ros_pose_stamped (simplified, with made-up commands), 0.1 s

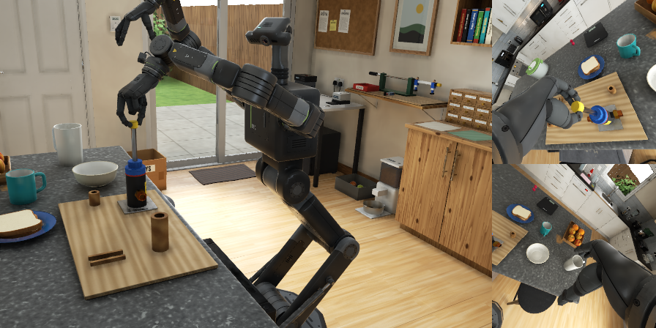R 465 -195 473, 0 0 -100, 100 0 0, 96, tips 15 -12 123, 21 106 124, 4 106 125, -13 107 122, -28 104 102. L 555 150 274, 0 1 -100, -95 -32 -1, 18, tips 15 -29 124, 24 -62 125, 6 -62 125, -10 -43 56, -22 -42 51. Base. Camera 776 1404 565, -40 -86 -31, -91 41 3
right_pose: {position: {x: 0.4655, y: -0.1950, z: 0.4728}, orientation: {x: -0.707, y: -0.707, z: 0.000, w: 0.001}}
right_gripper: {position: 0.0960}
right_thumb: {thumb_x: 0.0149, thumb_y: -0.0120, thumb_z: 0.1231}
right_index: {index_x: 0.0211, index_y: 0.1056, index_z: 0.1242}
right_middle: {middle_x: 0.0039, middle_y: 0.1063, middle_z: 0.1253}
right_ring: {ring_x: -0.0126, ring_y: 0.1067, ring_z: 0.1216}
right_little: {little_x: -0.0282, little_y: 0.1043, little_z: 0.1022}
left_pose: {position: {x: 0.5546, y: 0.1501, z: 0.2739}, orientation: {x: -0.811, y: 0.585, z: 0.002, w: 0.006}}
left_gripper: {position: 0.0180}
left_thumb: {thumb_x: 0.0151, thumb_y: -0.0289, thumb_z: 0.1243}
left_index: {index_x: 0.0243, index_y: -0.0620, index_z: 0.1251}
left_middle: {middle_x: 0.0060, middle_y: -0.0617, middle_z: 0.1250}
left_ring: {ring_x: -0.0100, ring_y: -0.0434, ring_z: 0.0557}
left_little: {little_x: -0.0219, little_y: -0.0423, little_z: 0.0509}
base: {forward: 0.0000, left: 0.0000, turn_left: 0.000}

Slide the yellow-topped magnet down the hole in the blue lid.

right_pose: {position: {x: 0.4654, y: -0.1951, z: 0.4728}, orientation: {x: -0.707, y: -0.707, z: 0.000, w: 0.001}}
left_pose: {position: {x: 0.5547, y: 0.1503, z: 0.2716}, orientation: {x: -0.811, y: 0.585, z: 0.002, w: 0.006}}
left_gripper: {position: 0.0033}
left_thumb: {thumb_x: 0.0171, thumb_y: -0.0452, thumb_z: 0.1196}
left_index: {index_x: 0.0216, index_y: -0.0529, index_z: 0.1221}
left_middle: {middle_x: 0.0055, middle_y: -0.0537, middle_z: 0.1221}
left_ring: {ring_x: -0.0101, ring_y: -0.0436, ring_z: 0.0555}
left_little: {little_x: -0.0212, little_y: -0.0415, little_z: 0.0515}
